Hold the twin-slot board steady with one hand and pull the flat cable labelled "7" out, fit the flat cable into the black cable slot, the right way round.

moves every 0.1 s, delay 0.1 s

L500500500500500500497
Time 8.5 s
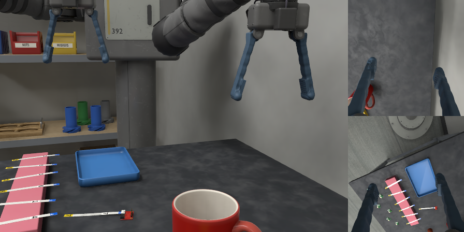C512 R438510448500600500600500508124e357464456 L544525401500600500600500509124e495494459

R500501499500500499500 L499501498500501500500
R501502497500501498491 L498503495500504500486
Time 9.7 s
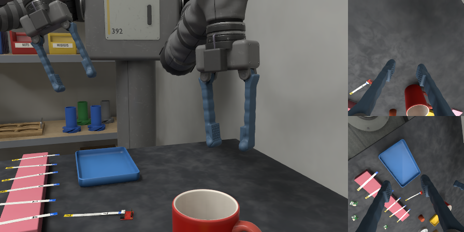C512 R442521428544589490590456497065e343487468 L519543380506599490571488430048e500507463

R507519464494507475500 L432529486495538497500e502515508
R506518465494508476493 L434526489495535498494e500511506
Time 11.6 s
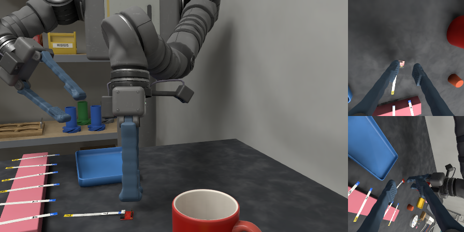C512 R446531409576560474560421491043e340511484 L480560369502597476507476403029e498509465

L492508474492500500500
L494511481
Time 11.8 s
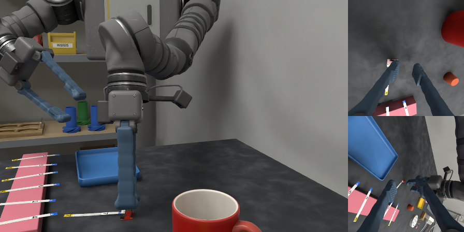C512 R446531409576560474560421491043e340511484 L479561364502596472507472404029e497506464

L496512488496500500500
L499512495
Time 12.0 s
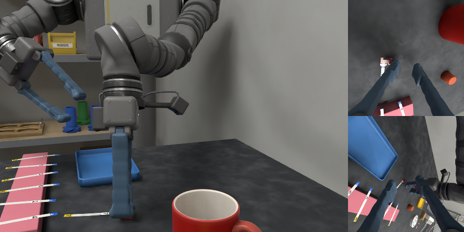C512 R446531409576560474560421491043e340511484 L478563361502595469507469405029e496503462

L499511498
L500508500
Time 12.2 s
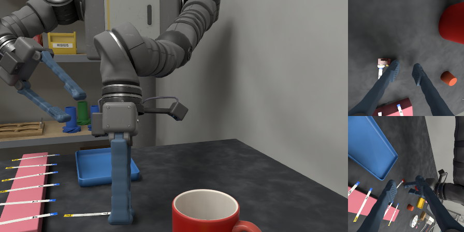C512 R446531409576560474560421492043e340511484 L478565360502595468507468406029e496502462

L500505500
hold
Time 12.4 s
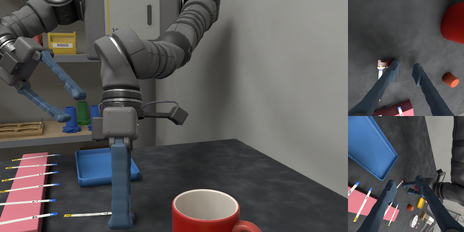C512 R446531409576560474560421492043e340511484 L478566360502595468507467406029e496502462

hold
hold
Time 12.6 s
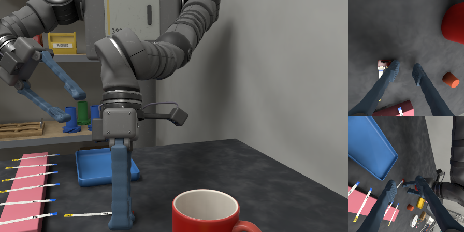C512 R446531409576560474560421492043e340511484 L478567360502595467507467406029e496503462

L500500502
L501500506
L502500511
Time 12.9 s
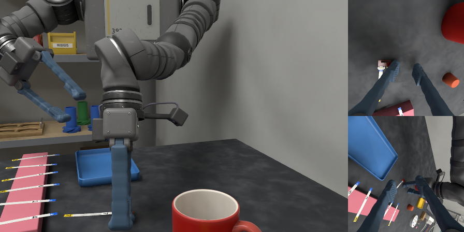C512 R446531409576560474560421492043e340511484 L478567360502595467507467406029e496503463

L502500515
L502500518e502529516
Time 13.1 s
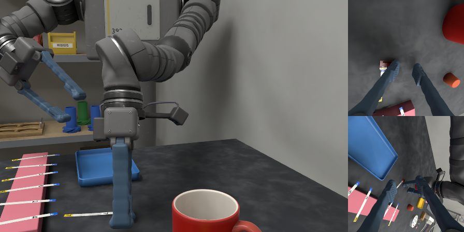C512 R446531409576560474560420492043e340511484 L478567362502595467507467406029e496506464

L502500519
L503501516
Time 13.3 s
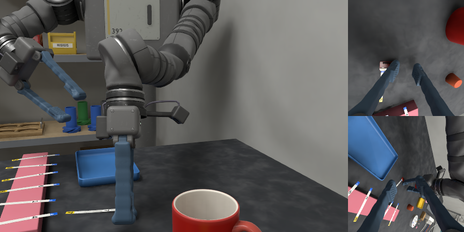C512 R446531409576560474560420492043e340511484 L478567365502594467507467406029e495511467

L502500512e505514508
L501497507e507507502
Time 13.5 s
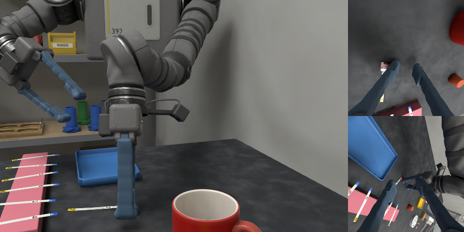C512 R446531409576560474560420492043e340511484 L479566368502594467507467406029e496516470

L501492504e509501498
L501486502502500500500
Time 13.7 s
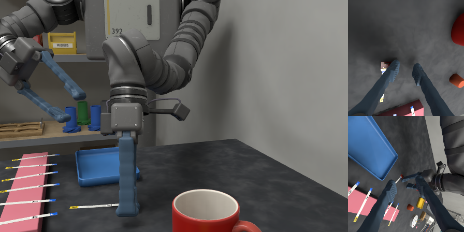C512 R446531409576560474560420492043e340511484 L479566369502594467507467406029e497518471

L502484504505499500500
L504487510510499501500
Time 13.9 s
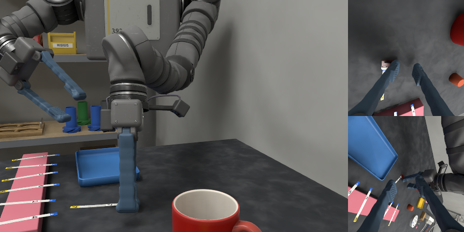C512 R446531409576560474560420491043e340511484 L479564370502595468507468406029e498517470

L506493517515498501500
L508497521519498502500
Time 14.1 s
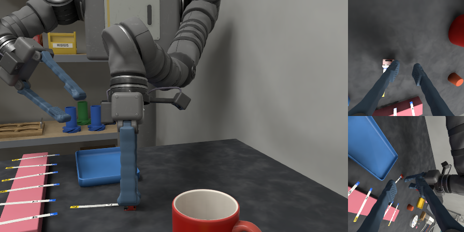C512 R446531409576560474560420491043e340511484 L480562371502596472507472404029e499515468

L508500522520498502500
L507500519518498502500
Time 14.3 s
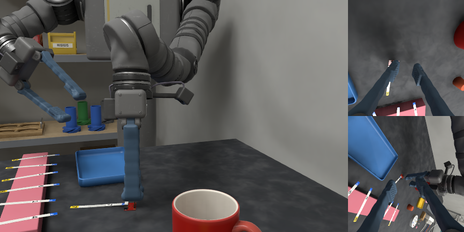C512 R446531409576560474560421491043e340511484 L481561374502598482509482402029e500512466

L506500515513499501500
L503500509508499501500
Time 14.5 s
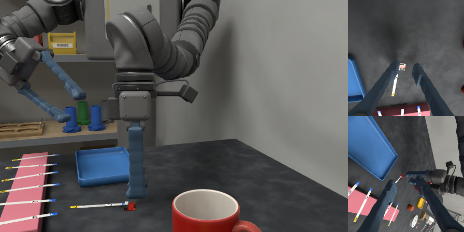C512 R446531409576560474560421491043e340511484 L482561378501600493510493401029e502507463

L501500504504500500500
L500500501
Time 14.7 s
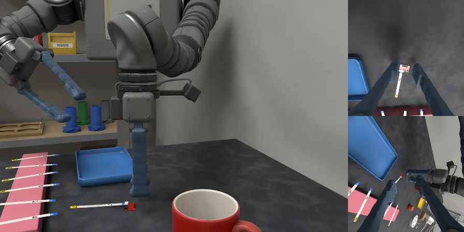C512 R446531409576560474560421492043e340511484 L483561380500600499511499401029e502504461

L500500500
hold
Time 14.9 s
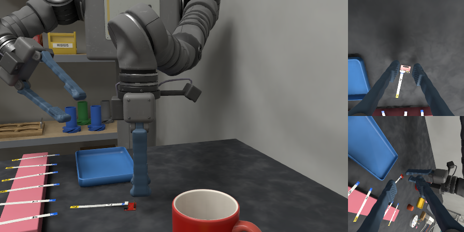C512 R446531409576560474560421492043e340511484 L483561380500600500511500401029e502503461

L500501500
L499504499
L497508499500501500500
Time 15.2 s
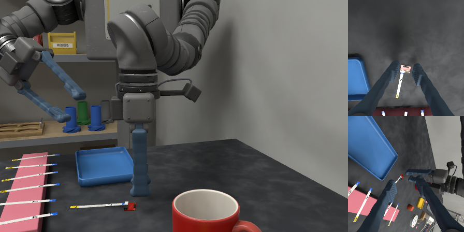C512 R446531409576560474560421492043e340511484 L483561380500600500510500401029e502503461

L496513499500502500500
L496516499500502500500
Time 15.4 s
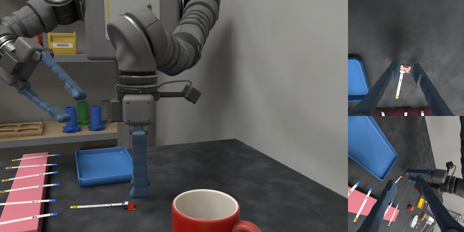C512 R446531409576560474560421492043e340511484 L483562380500600500510500401029e502503461

L498516499
L499514499
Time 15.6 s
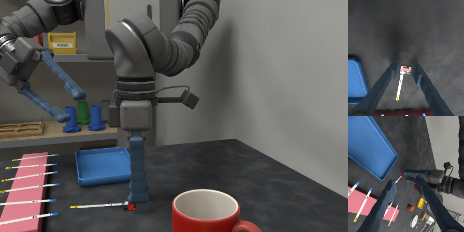C512 R446531409576560474560421491043e340511484 L482565380500600500509500400029e501502461

L499509499
L499506500
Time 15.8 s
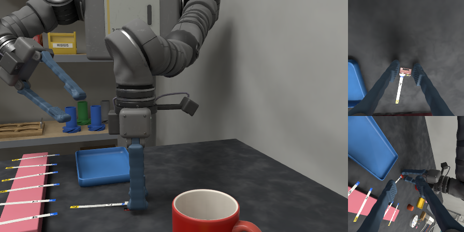C512 R446531409576560474560421491043e340511484 L482568380500600500508500400029e501502461

hold
L500503500
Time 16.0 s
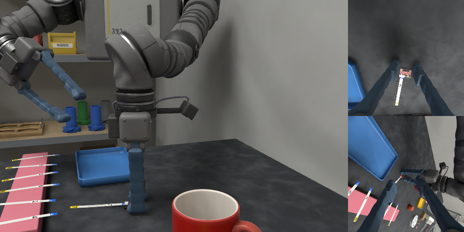C512 R446531409576560474560421492043e340511484 L482569379500600500509500400029e500502461

L500503500500501500497
hold
R500500500
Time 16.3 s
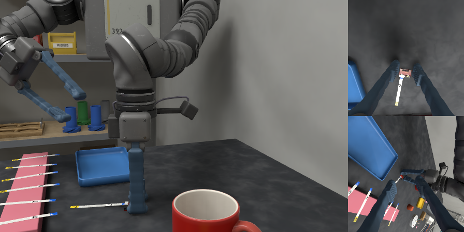C512 R446531409576560474560420492043e340511484 L482569379500600500508500400029e500502461

hold
hold
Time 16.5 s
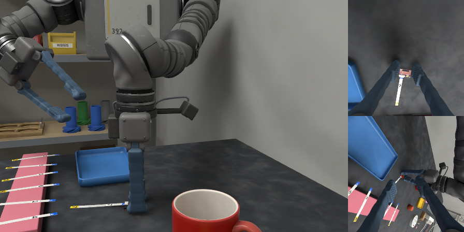C512 R446531409576560474560420492043e340511484 L482569379500600500508500400027e500501461

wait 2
L500502500500500500490
L500502500500500500490
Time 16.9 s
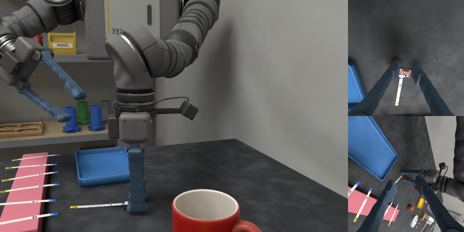C512 R446531409576560474560421492043e340510484 L482569379500600500508500400027e500501461

L500502500500500500492
L500502501500500500492
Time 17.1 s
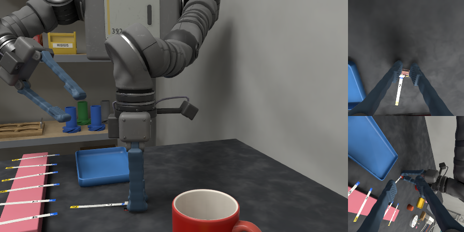C512 R446531409576560474560421492043e340510484 L482569379500600500508500400016e500501461

L500502501500500500492
hold
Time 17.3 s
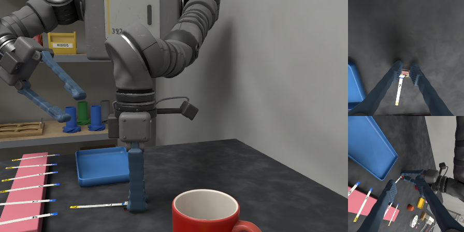C512 R446531409576560474560421492043e340510484 L482569379500600500508500400014e500502461

L500502500500500500494
L500502500500500500494
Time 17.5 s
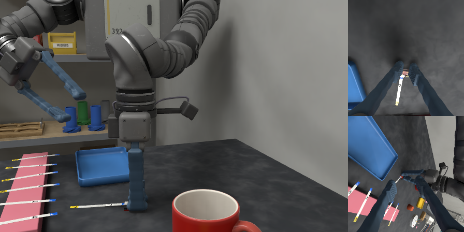C512 R446531409576560474560421492043e340510484 L482569379500600500508500400012e500502461

L500502500500500500494
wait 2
R500501499e502504501 L500498501
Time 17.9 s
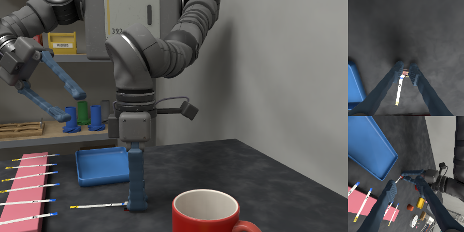C512 R446531409576560474560421492043e340510484 L482569379500600500508500400012e500502461

R501502497499500499500 L500493501
R501503495499501497500 L500486501
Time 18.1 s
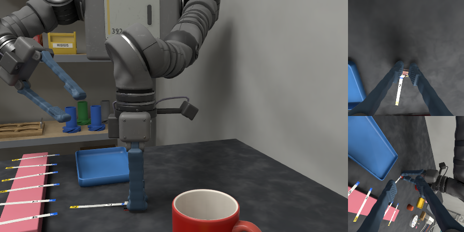C512 R446531409576560474560420492043e340511484 L482569379500600500508500400012e500502461

R502504493499502495500 L500479501500501502500e507501499
R502505490499502493500 L500473502500505505500
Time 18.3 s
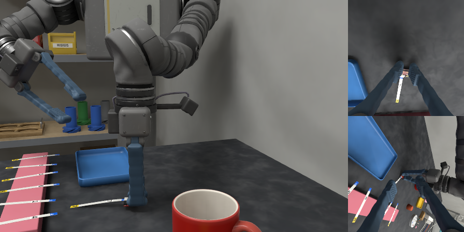C512 R447532408577558473559419492043e341512485 L482566379500600499508500400012e501503461

R503505488499502492500 L501469504500510510500
R502506488498503492500 L500469506500516515500
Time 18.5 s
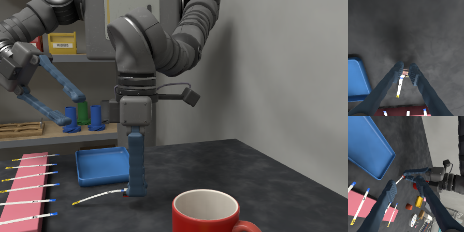C512 R447532406579555472555417492043e342514486 L482561380497600499505499400012e502504461

R502506487498503491500 L499471508501519518500
R503506487498503491500 L499474509501521520500
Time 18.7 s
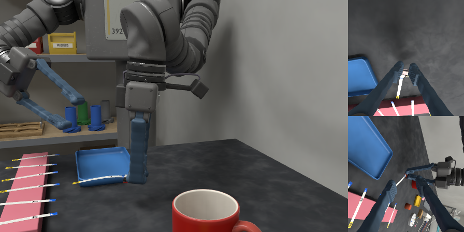C512 R447533404581551471551414492043e343516487 L482556381488599499495499400012e505506461

R505507486498503492495 L499476509501520520500
R513507486498503493500 L499479508500519519500e516500498
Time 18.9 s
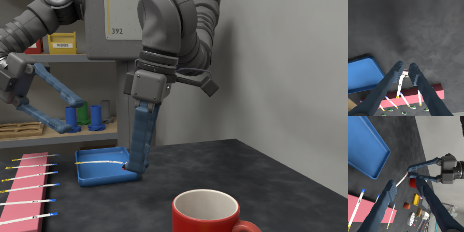C512 R448534402583546469546412492043e344519488 L481551382477597502483498401012e509507461

R522509485499502495488 L499482507500516516500e510498498
R530510484 L500488505500511511500e505498498
